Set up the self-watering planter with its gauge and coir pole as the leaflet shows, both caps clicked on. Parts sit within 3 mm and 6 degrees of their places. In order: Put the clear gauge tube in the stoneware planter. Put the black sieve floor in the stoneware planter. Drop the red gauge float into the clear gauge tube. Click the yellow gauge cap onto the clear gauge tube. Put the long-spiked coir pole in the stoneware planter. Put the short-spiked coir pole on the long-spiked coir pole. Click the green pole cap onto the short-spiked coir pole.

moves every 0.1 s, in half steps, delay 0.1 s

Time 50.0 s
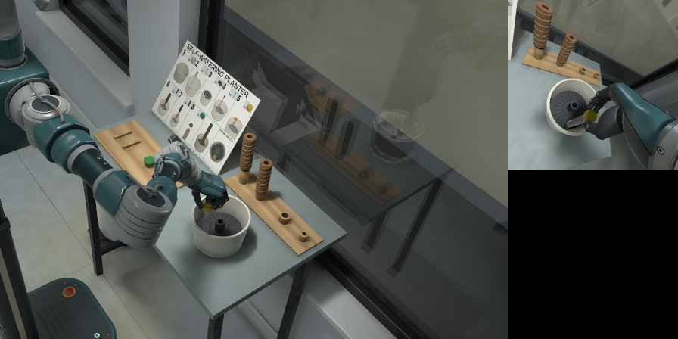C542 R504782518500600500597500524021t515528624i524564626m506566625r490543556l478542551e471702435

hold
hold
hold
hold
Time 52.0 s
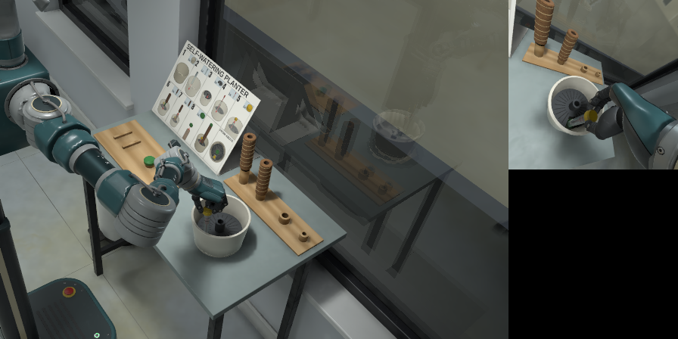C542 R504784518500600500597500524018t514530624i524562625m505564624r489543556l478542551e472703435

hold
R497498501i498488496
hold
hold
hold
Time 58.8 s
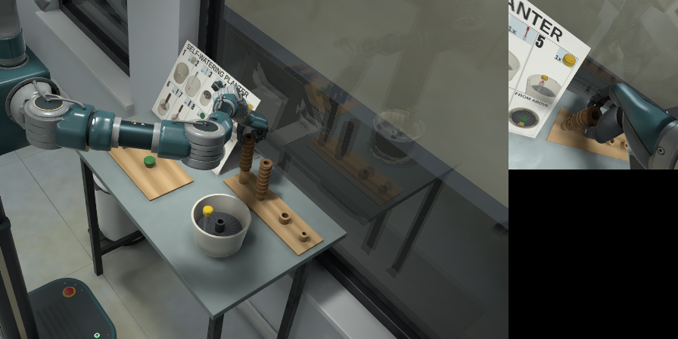C542 R533777589500600500586500551034t515520624i524569625m506571625r490540564l478539558e496707496

R497496501
R497484501
R497466501
R497440501e502470497
R497422501500498500500
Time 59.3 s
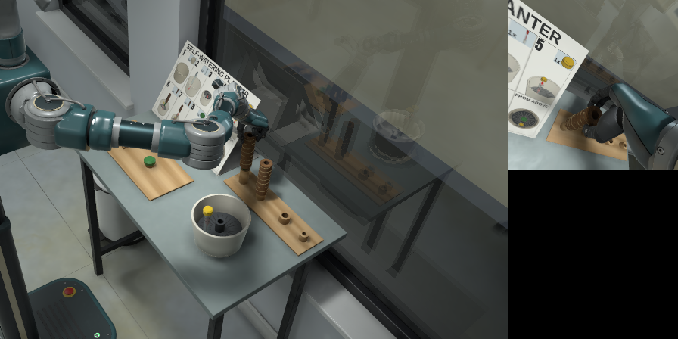C542 R533773589500600500586500551034t515520624i524569625m506571626r490540563l478539557e496704495

R497410501
R496408495
R491422477500502500500
R483442453500504500500e497472453
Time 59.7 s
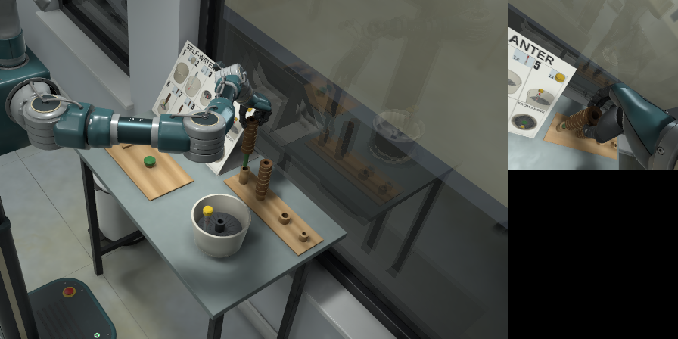C542 R533756588500600500586500551034t515520624i524569625m506571626r490540563l478539557e496697492

R475460424500508500500
R472470403500512500500
R468482394499514502500
R467486393499514502500
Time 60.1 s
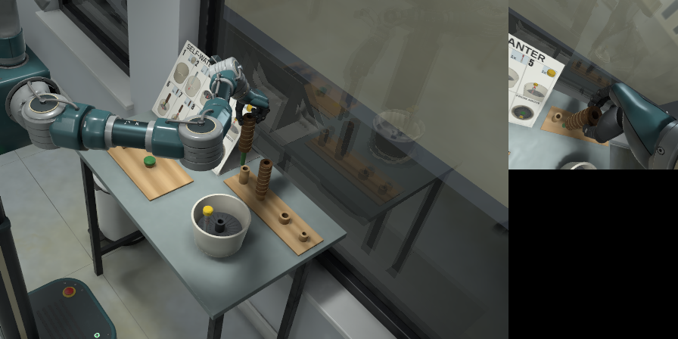C542 R528748572500600501589499545034t515520624i524569625m506571626r490540563l478539557e494694475

R466490395497512501500
R467492396498514499500
R468494394500514500500
R467496393499514502500t501503500m500498499r500501499l501500499
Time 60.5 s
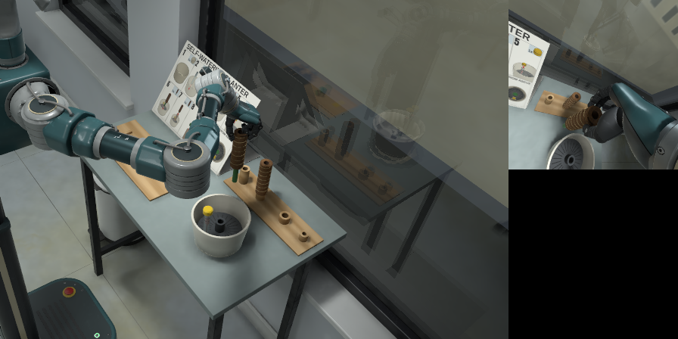C542 R521746547501600501593499536034t515520624i524569625m506571626r490540563l478539557e486696455

R467500396499512502500
R470504407497510501500
R478508431
R487512458
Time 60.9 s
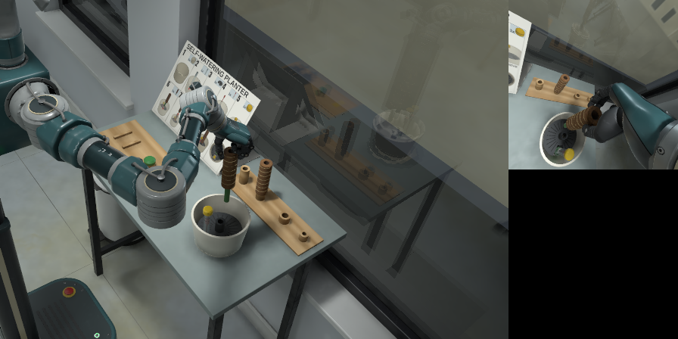C542 R516747530500600500596500529034t515520625i524569625m506570625r490541562l479539556e475698439

R491510480500500500500
R494506491
hold
hold
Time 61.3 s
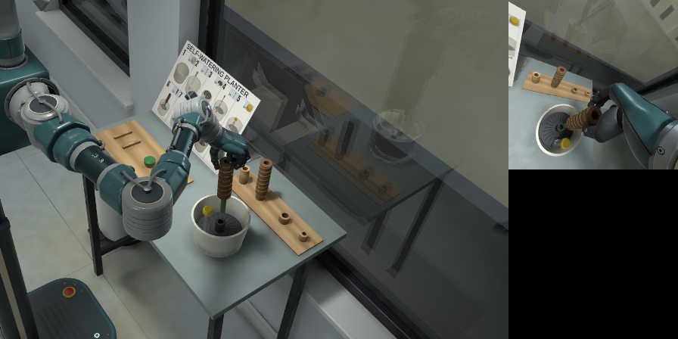C542 R515749525500600500596500529034t515520625i524569625m506570625r490541562l479539556e473699436

hold
hold
hold
hold
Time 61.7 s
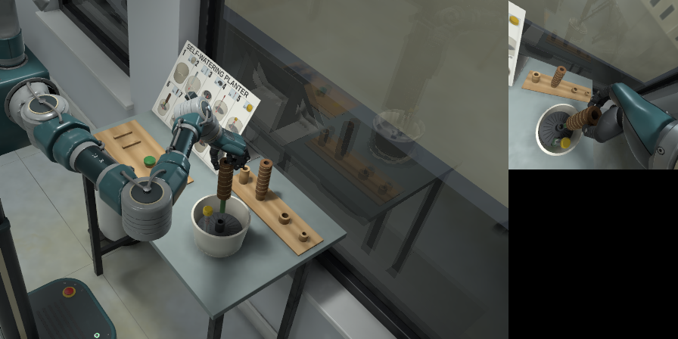C542 R515749525500600500596500529034t515520625i524569625m506570625r490541562l479539556e473699436

hold
R496516502
R495534504
R495548504
R496548502
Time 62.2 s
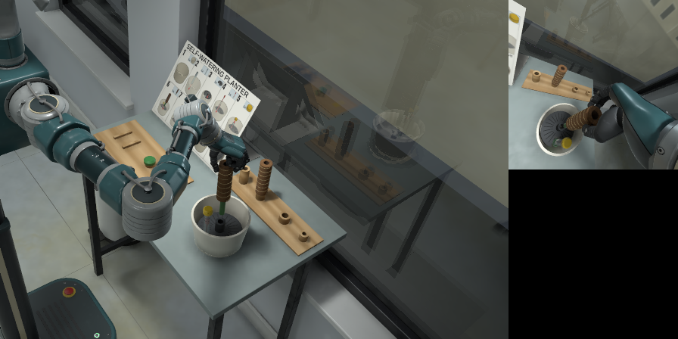C542 R514753526500600500596500529034t515520625i524569625m506570625r490541562l479539556e474700437

R497542501
R497532501
R497540501
R496554500
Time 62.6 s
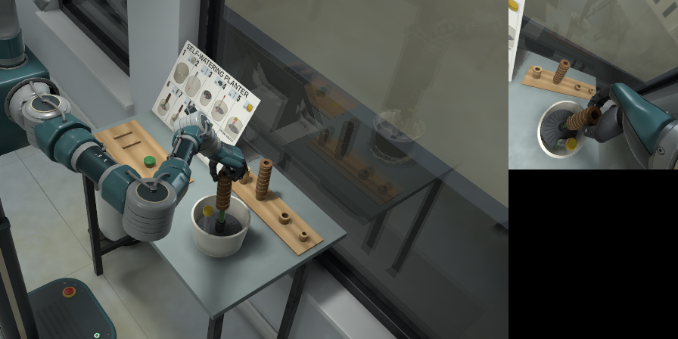C542 R515762526500600500596500529034t516520625i524569625m506570625r490541562l479539556e474701438

R498562499
R499558497
R498544499e507502507
R496530500e507498504
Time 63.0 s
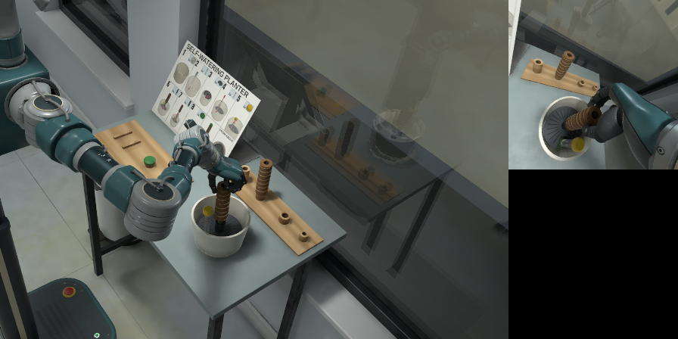C542 R515774525500600500596500529034t516520625i524569625m506570625r490541562l479539556e476702440

R497512501
hold
hold
R497500501
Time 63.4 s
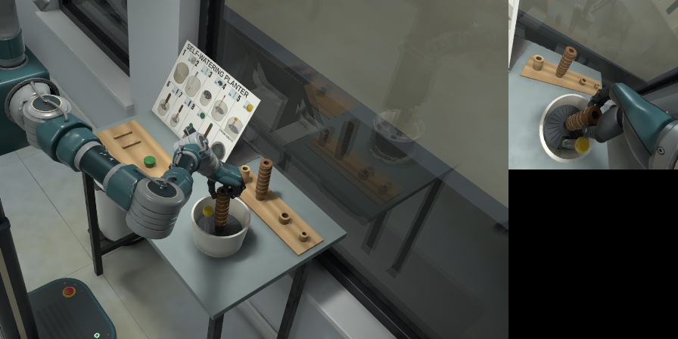C542 R515777525501600500596500529034t516520625i524569625m506570625r490541562l479539556e476702440

Rt500503500m500499500
Rt500501500i500499500m500499500
Rt500499500i500501500m500501500
Rt500498500i500502500m500501500
Rt500498500i500503500m500502500
Rt500497500i500503500m500503500
Rt500495500i500507500m500506500r500500501l500500501
Rt500491500i500511500m500511500r500500502l500500502
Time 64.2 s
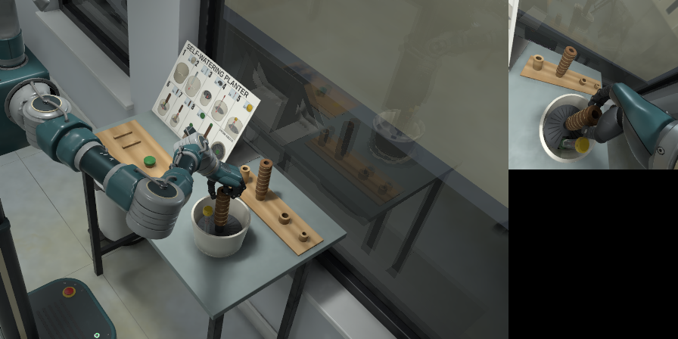C542 R515777525500600500596500529040t515517625i524572625m506573625r490541562l479539556e476702440

Rt500494500
Rr500500502l500500502
Rr500500502
hold
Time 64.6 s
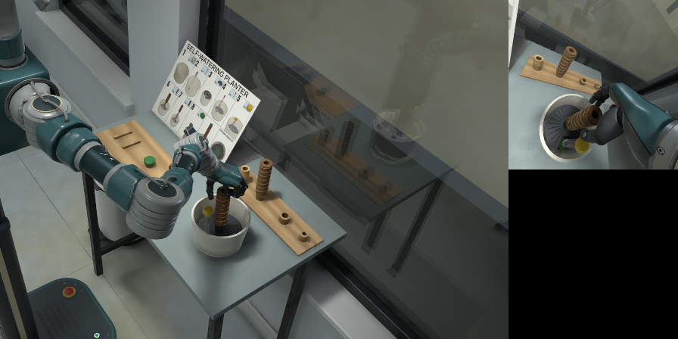C542 R515777525500600500596500529058t515510625i524583625m506583625r490541566l478539559e476702440

hold
R497496501
R497494501
R497480501
R497464501
R497444501
